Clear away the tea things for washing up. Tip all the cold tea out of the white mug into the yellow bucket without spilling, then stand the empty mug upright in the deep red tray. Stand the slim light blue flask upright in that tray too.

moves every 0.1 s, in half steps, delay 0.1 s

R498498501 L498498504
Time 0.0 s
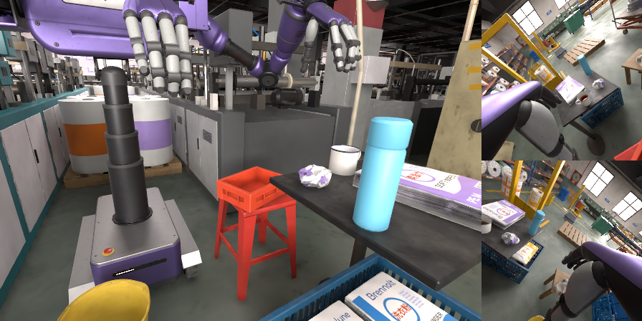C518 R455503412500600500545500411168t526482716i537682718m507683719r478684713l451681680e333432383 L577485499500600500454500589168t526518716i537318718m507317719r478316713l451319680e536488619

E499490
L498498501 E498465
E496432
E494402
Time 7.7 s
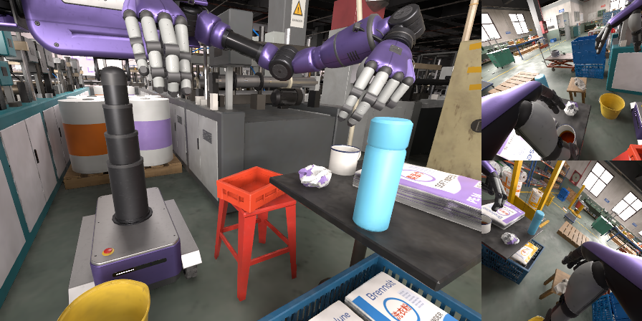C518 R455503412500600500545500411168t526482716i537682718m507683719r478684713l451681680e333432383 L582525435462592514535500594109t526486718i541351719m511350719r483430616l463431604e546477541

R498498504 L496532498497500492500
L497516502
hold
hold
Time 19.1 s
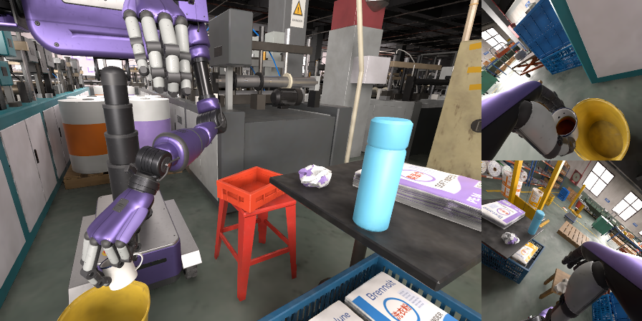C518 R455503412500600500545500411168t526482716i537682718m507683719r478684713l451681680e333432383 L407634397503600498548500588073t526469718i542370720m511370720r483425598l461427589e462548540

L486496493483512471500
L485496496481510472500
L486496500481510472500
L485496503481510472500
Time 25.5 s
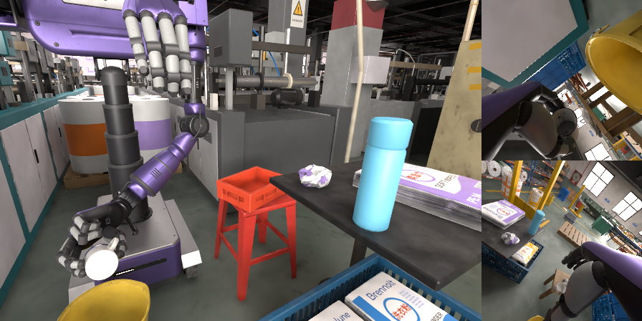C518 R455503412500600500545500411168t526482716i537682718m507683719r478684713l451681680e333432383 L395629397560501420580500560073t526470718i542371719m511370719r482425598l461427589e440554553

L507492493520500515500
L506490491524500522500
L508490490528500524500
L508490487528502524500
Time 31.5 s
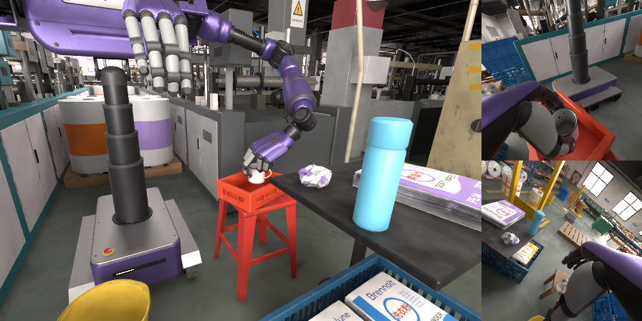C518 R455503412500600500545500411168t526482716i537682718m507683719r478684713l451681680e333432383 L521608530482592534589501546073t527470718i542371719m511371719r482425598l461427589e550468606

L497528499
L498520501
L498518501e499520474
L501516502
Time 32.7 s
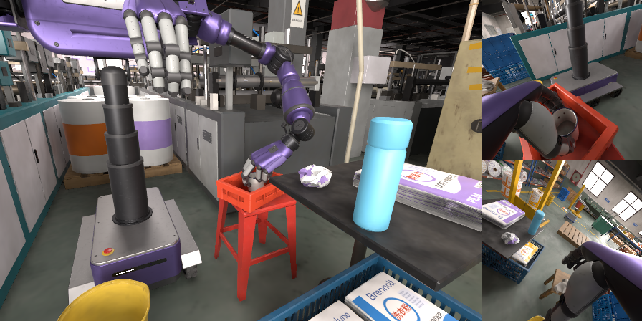C518 R455503412500600500545500411168t526482716i537682718m507683719r478684713l451681680e333432383 L521617529483593533589500546073t527470718i542371719m511371719r482425598l461427589e549471603

hold
Lt500490499i499505499m500505499
Lt499500500i500500501m500501500l500500501
Lt500501500i500498500m500499500l500500501
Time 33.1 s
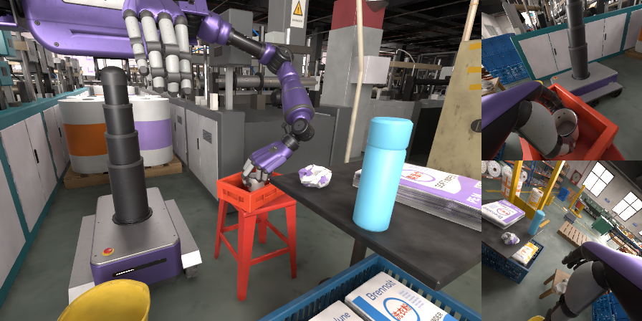C518 R455503412500600500545500411168t526482716i537682718m507683719r478684713l451681680e333432383 L521617529483593533589500546074t527471718i542370719m511371719r482425598l461427589e549472603

Lt500502500i500497500m500497500l501500500
L499500503t500503500i500496500m500496500l501500500
Lt500507500i500492500m500491500r500501503l501501503
Lt500514500i500485500m500484500r500500506l502505505
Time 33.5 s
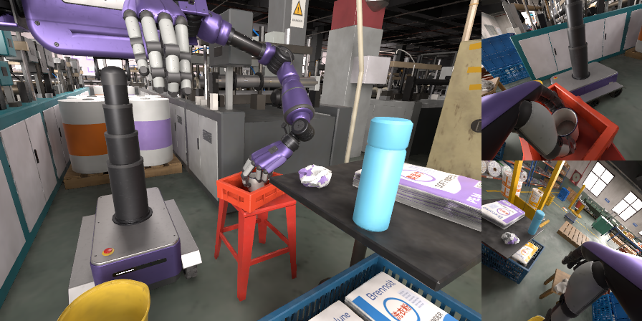C518 R455503412500600500545500411168t526482716i537682718m507683719r478684713l451681680e333432383 L521618529483593533589500546081t527474718i542366720m511366719r482425598l461427589e549472603

Lt500519500i499479500m500479500r500502508l501502505
Lt500513500l502504506
Lr501505507l501501508
Lr500503506
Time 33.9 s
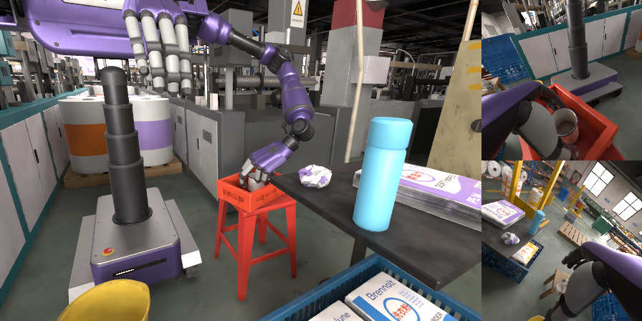C518 R455503412500600500545500411168t526482716i537682718m507683719r478684713l451681680e333432383 L521617530483593533589500546122t526492718i541344720m512344719r482427607l462432597e549472603

Lr500502506l501499505
Lt500499500
Lr500500503l501500502
L498486501
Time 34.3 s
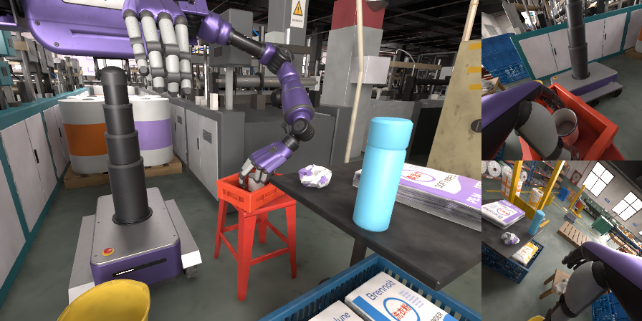C518 R455503412500600500545500411168t526482716i537682718m507683719r478684713l451681680e333432383 L521617530483593533589500546122t526493718i541344720m512344719r483430614l463432604e549472603

L498468501
L501440497
L504416492
L508404476
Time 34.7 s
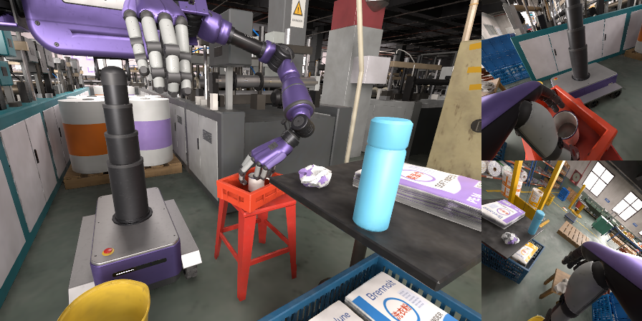C518 R455503412500600500545500411168t526482716i537682718m507683719r478684713l451681680e333432383 L521609529484593533589499546122t526492718i541344720m511344719r483430615l463432605e551464607

L515408454501496502500
L519416432502492503500
L523424420503490505500
L526430413503488505500e510526436
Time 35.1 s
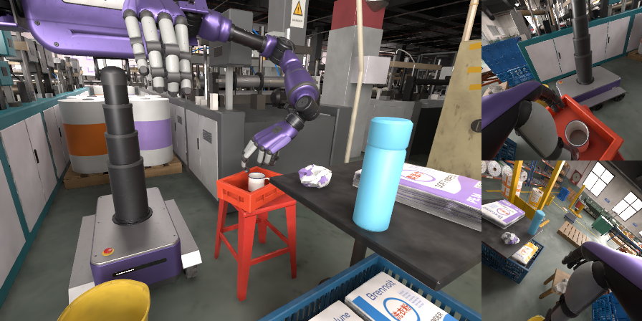C518 R455503412500600500545500411168t526482716i537682718m507683719r478684713l451681680e333432383 L524590518483593532587499549122t526492718i541344720m512344719r483430615l463432605e552460606

L526432413505484504500e508526437
L526432410504478502500e508520440
L526432413504476502500
L526432413501474502500
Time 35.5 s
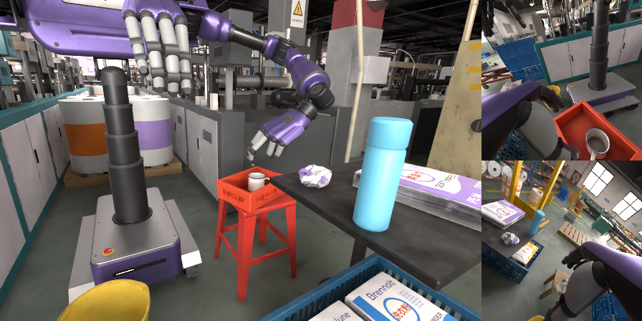C518 R455503412500600500545500411168t526482716i537682718m507683719r478684713l451681680e333432383 L529575499476592532580500560122t526492718i541344720m511344719r483430615l463432605e554461598

L526432413501474502500
L525432416501472502500
L526430413500472500500
L525432416498472501500e507506445
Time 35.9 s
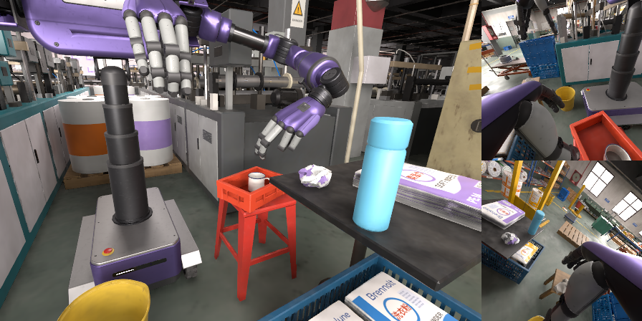C518 R455503412500600500545500411168t526482716i537682718m507683719r478684713l451681680e333432383 L535561480468590529567499575122t526492718i541344720m511344719r483430615l463432605e555461591

L524430414498474501500e506504441
L527430415498472501500e506504441
L527430415498472501500
L525432416498472501500
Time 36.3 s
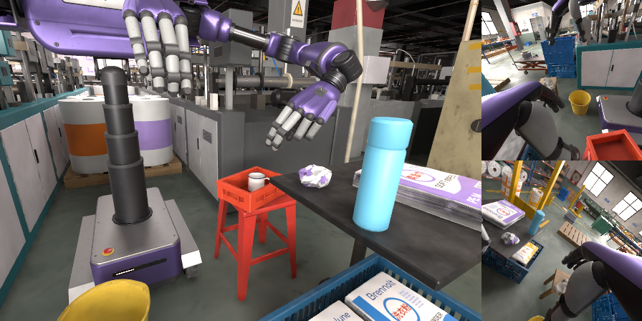C518 R455503412500600500545500411168t526482716i537682718m507683719r478684713l451681680e333432383 L540546461461589524551499586122t526492718i541344720m511344719r483430615l463432605e556460584

L525430416498472501500
L525430416498472501500
L525430416498472501500e502498434
L524432414497472502500e502494434
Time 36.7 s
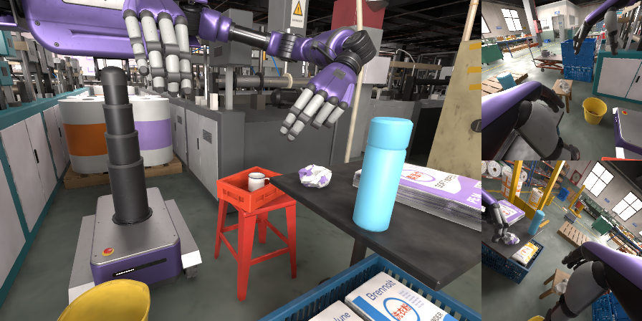C518 R455503412500600500545500411168t526482716i537682718m507683719r478684713l451681680e333432383 L545532442454587517532499595122t526492718i541344720m511344719r483430615l463432605e557458575

L523432415496472501500
L524430417496472501500
L524430417497472499500
L525430416496472501500
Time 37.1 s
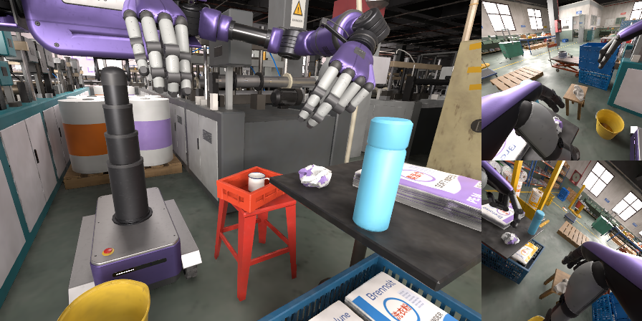C518 R455503412500600500545500411168t526482716i537682718m507683719r478684713l451681680e333432383 L550517423449586508513499599122t526492718i541344720m511344719r483430615l463432605e557455565

L523430415496472501500e495484431
L524430417496470501500
L524430417496470501500
L522430418494472499500
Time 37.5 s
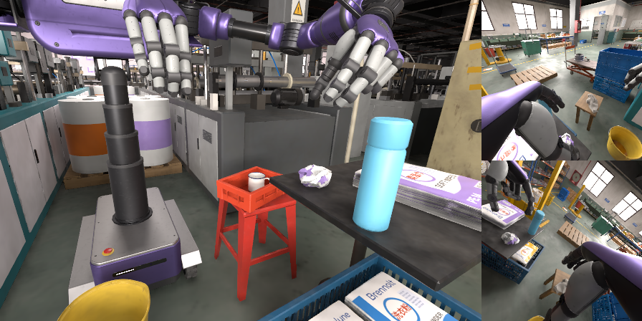C518 R455503412500600500545500411168t526482716i537682718m507683719r478684713l451681680e333432383 L555502404446584498493498600122t526492718i541344720m511344719r483430615l463432605e556450555

L524432417494470499500
L523430415494470499500e488474424
L521430416494472499500e484470419
L523432415494474499500
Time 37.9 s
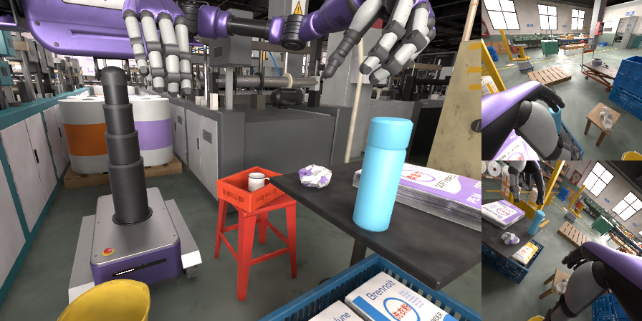C518 R455503412500600500545500411168t526482716i537682718m507683719r478684713l451681680e333432383 L560488385445583486474498596122t526492718i541344720m511344719r483430615l463432605e555444543

L524442410494476499500
L524470410495480496500
L522510411495482496500
L517550428495486496500
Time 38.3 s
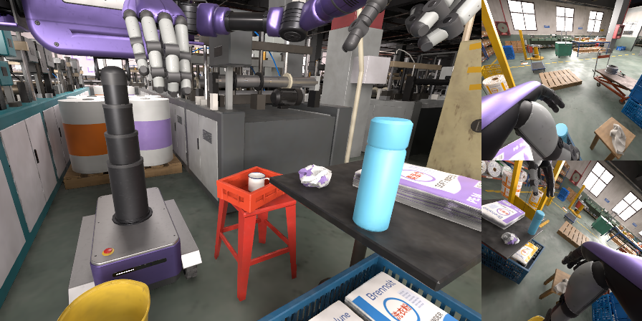C518 R454503412500600500545500411168t526482716i537682718m507683719r478684713l451681680e333432383 L566479366446582479461498592122t526492718i541344720m511344719r483430615l463432605e549439525

L510576457495488496500e470532438
L503578483
L500560500495492496500
L498534504
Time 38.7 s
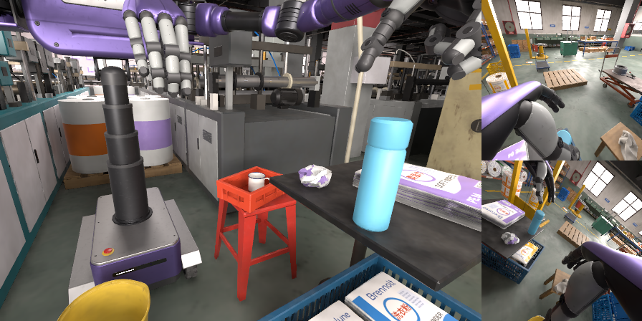C518 R455503412500600500545500411168t526482716i537682718m507683719r478684713l451681680e333432383 L568493357447582476456498590122t526492718i541344720m511344719r483430615l463432605e546445521

L499516506
hold
L499498503
hold
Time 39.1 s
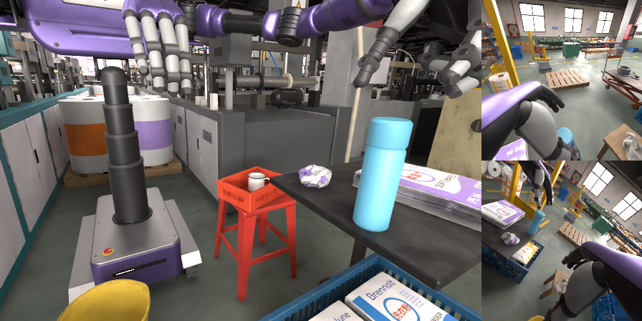C518 R455503412500600500545500411168t526482716i537682718m507683719r478684713l451681680e333432383 L568496357449582474455500589122t526492718i541344720m511344719r483430615l463432605e547446523

L497504502t500496500i500504500m500505500
L497518502
L497540502t500496500i500504500m500505500
L499558503t500496500i500504500m500505500
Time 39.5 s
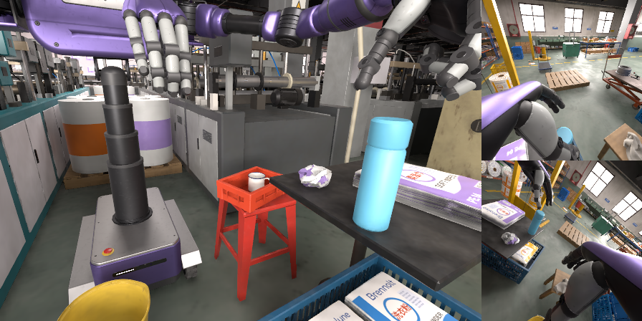C518 R454503412500600500545500411168t526482716i537682718m507683719r478684713l451681680e333432383 L568499357449582474455500589115t527489718i541347720m511348719r483430615l463432605e547448522

L499572503i500504500m500505500
L499578503t499496500i500504500m500505500e471536460
L498574504t499496500i500504500m500505500
L498562504t500496500i500504500m500505500
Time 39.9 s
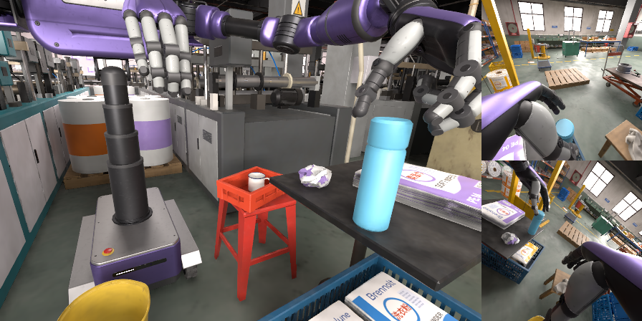C518 R455503412500600500545500411168t526482716i537682718m507683719r478684713l451681680e333432383 L568515357448582474455500590105t526485718i541352720m511354720r483430615l463432605e545455521

L498548504t500497500i500504500m500505500
L498536504t500496500i500504500m500505500
L498522504501498497500t500496500i500504500m500506500
Lt500496500i500505500m500506500
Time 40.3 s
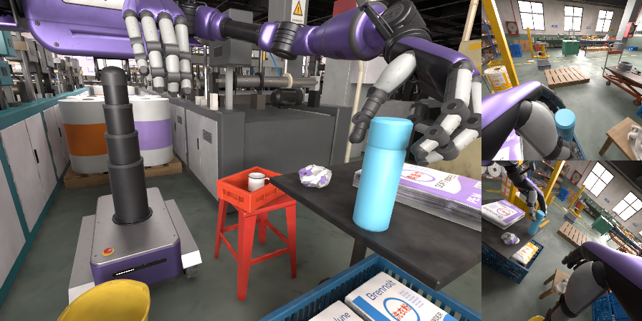C518 R455503412500600500545500411168t526482716i537682718m507683719r478684713l451681680e333432383 L568525357448582474455500589094t526480718i541357720m511361720r483430615l463432605e543460520

L498498504t500496500i500505500m500506500
Lt500496500i500505500m500506500
Lt500496500i500505500m500506500
Lt500496500i500506500m500506500
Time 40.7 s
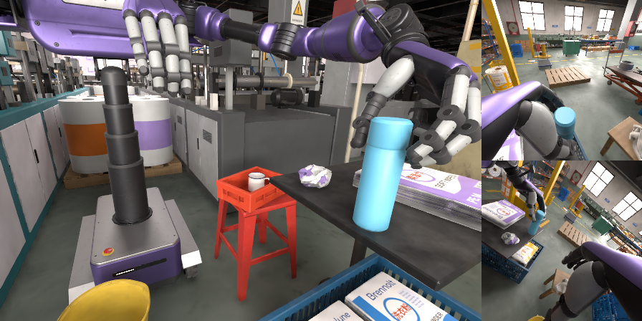C518 R455503412500600500545500411168t526482716i537682718m507683719r478684713l451681680e333432383 L568526357449582474455500589082t526475718i541364720m511369720r483430615l463432605e543460521

Lt500495500i500506500m500506500
Lt500495500i500506500m500506500
Lt500495500i500506500m500506500
Lt500495500i500506500m500506500
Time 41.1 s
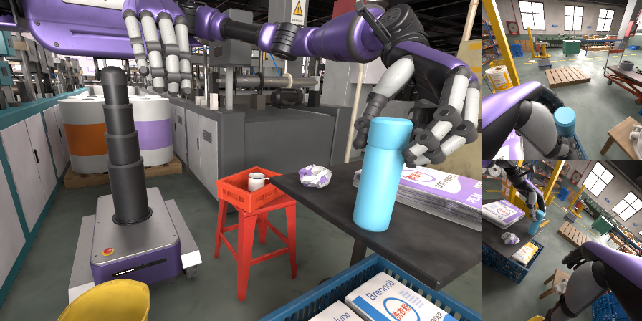C518 R455503412500600500545500411168t526482716i537682718m507683719r478684713l451681680e333432383 L568526357449582474455500589069t526469718i541371720m511377720r483430615l463432605e543460521

Lt500495500i500506500m500500499
Lt500499500i500506500
Li500506500
Lt500498500i500501500
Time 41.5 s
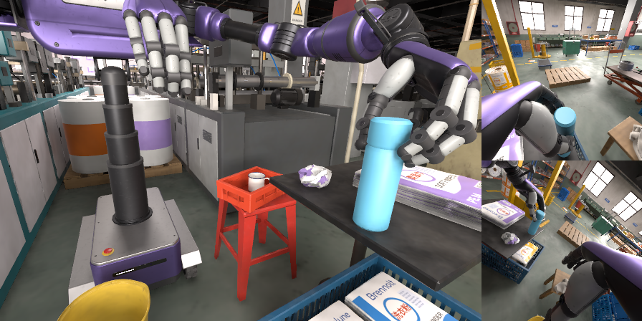C518 R455503412500600500545500411168t526482716i537682718m507683719r478684713l451681680e333432383 L568526357449582474455500589062t526466718i541379720m511377719r483430615l463432605e543460521

Lt501487498i500504499m500505499r500499498l500499498
Lt501476496i499509498m499510498r500500495l501500495
Lt502471494i498515496m499513496r500500495l501499495
Lm499513496r500500495l501499496
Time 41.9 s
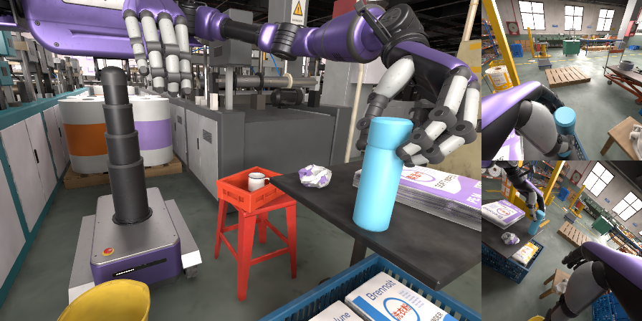C518 R455503412500600500545500411168t526482716i537682718m507683719r478684713l451681680e333432383 L568526357449582474455500589058t526463718i541380720m511378719r483430612l463431601e543460521

Lt502471494i498516496m500515496r500499495l501499496
Lr500499495l501499496
Lm500514496r500499495l501499496
L499494503r500499495l500499496
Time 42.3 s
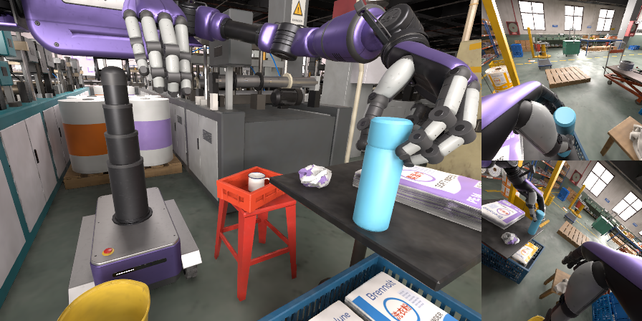C518 R455503412500600500545500411168t526482716i537682718m507683719r478684713l451681680e333432383 L568526357449582474455500589057t526463718i541380719m511379719r483429605l463430596e543460521

hold
L498494504r499499496l500499496
hold
Lr499498498l500498497
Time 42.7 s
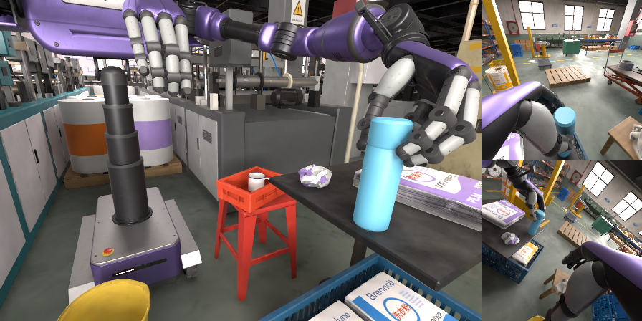C518 R455503412500600500545500411168t526482716i537682718m507683719r478684713l451681680e333432383 L568526357449582474455500589057t526463718i541381719m511379719r483428600l462428591e543460521

L499490503
L499476503r500497499l500499499
L498454504
L496426505
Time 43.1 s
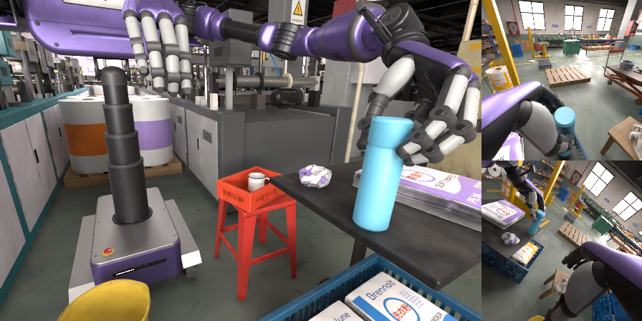C518 R455503412500600500545500411168t526482716i537682718m507683719r478684713l451681680e333432383 L568524357449582474455500589057t526463718i541381719m511379719r483426598l461426589e544459522

L494404509
L491394523500504500500e501454487
L486396543500506500500
L477410566500510500500
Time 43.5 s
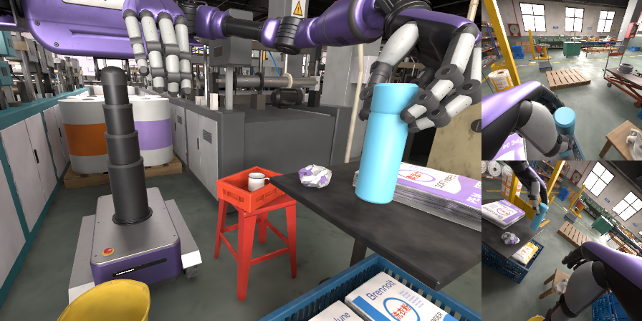C518 R455503412500600500545500411168t526482716i537682718m507683719r478684713l451681680e333432383 L566506360449582474455501589057t526463718i541381719m511379719r483425598l461426589e549450529

L469434586501512502500
L462466598502516503500
L461488603502520506500e511512548
L460500606503522508500e507514543
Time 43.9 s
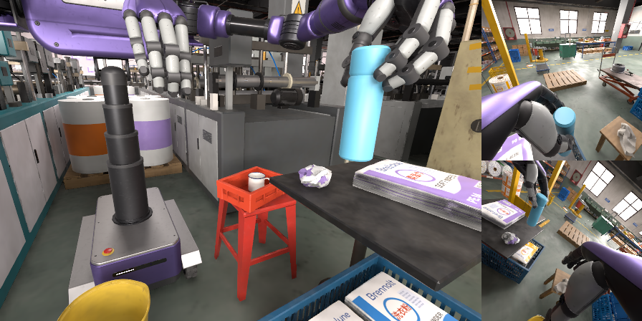C518 R455503412500600500546500411168t526482716i537682718m507683719r478684713l451681680e333432383 L559495378450584476461503592057t526463718i541381719m511379719r483425598l461426589e556448550

L462500605504522507500t504470494r499499499e504516538
L460502606504524507500e502516535
L460506606504524507500e502512535
L462506605504524507500e501508533
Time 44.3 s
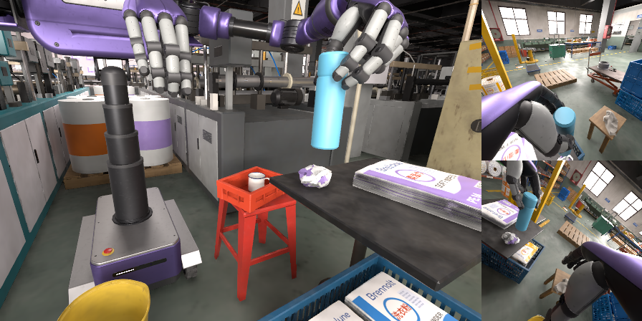C518 R454503412500600500546500411168t526482716i537682718m507683719r478684713l451681680e333432383 L550496401447583483473503596057t526463718i541381719m511379719r482425598l461426589e558448570

L462508605506522506500e500508532
L459510604506522506500e498508533
L459516604505522504500e497508531
L463522602503522505500e497504531
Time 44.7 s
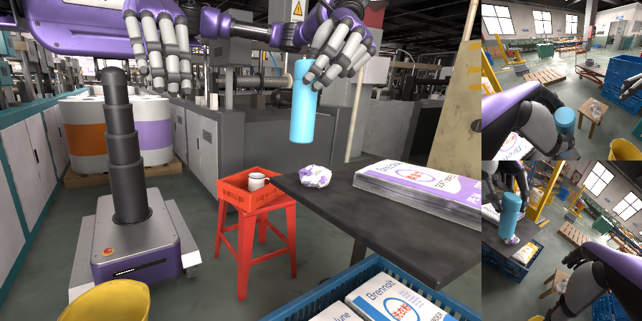C518 R454503412500600500546500411168t526482716i537682718m507683719r478684713l451681680e333432383 L542498420446583490484502599057t527463718i541381719m511379719r482425598l461426589e558447583

L463528602504522507500
L461536600504522507500
L462540598505522504500
L464544597505522504500
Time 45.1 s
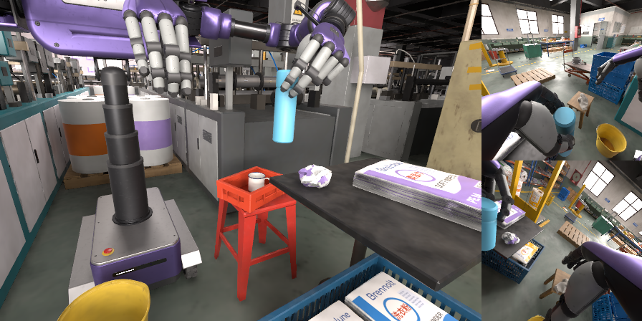C518 R455503412500600500545500411168t526482716i537682718m507683719r478684713l451681680e333432383 L533505445445583498500502600057t527463718i541381719m511379719r482425598l461426589e556444603

L465548595505520504500
L466556593505520504500
L466562590505520504500
L468564589505520504500
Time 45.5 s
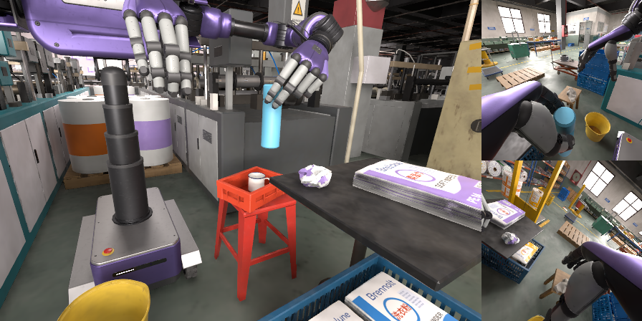C518 R455503412500600500546500411168t526482716i537682718m507683719r478684713l451681680e333432383 L525517465445583506513502599057t527463718i541381719m511379719r482425598l461426589e553440614

L469566586505520504500
L469568586504520502500
L469570586504520502500
L469568586504518502500
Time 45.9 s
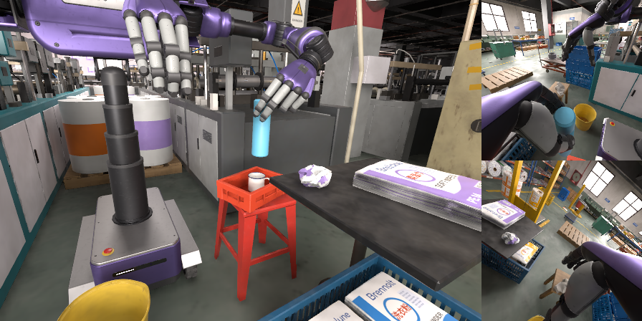C518 R455503412500600500545500411168t526482716i537682718m507683719r478684713l451681680e333432383 L519531483446583514526501597057t527463718i541381719m511379719r482425598l461426589e551438620

L467570584504516502500
L470576581503514501500
L475582570501510502500
L483584550503508501500
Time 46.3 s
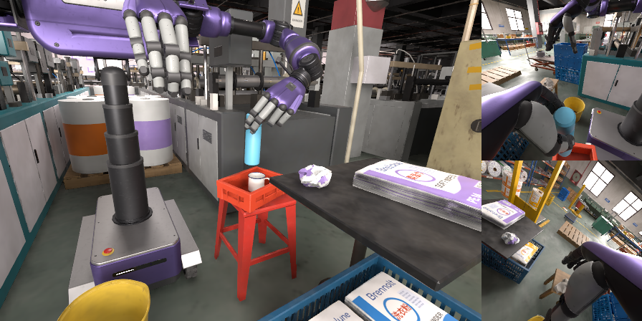C518 R455503412500600500545500411168t526482716i537682718m507683719r478684713l451681680e333432383 L512547500447583520536501593057t527463718i541381719m511379719r482425598l461426589e549436624

L490578531
L494564513
L499544506t502470493
L499520503
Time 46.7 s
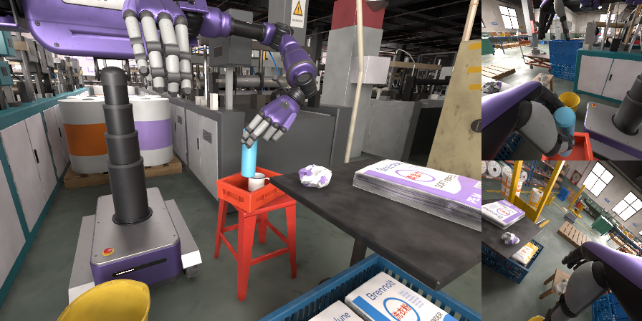C518 R455503412500600500545500411168t526482716i537682718m507683719r478684713l451681680e333432383 L511563506447582522538500592057t527463718i541381719m511379719r482425598l461426589e550442621

hold
hold
hold
L502508499e507526474
